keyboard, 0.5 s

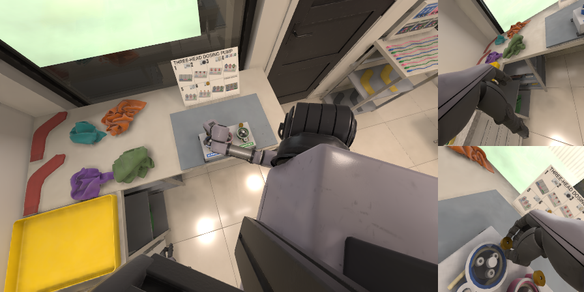R -56 821 355, 1 100 0, -51 0 86, 13, tips 11 32 123, 22 68 125, 5 52 121, -12 43 56, -28 40 51. L -163 710 -249, 0 100 0, 78 0 -63, 96, tips 15 12 123, 26 -105 124, 5 -106 125, -16 -106 122, -40 -102 103. Base. Camera 1732, 0 95 31, 100 0 0

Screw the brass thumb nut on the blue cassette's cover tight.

R> thumb 2 -2 1 middle 0 -2 4 ring 0 -3 10 little 1 -2 8
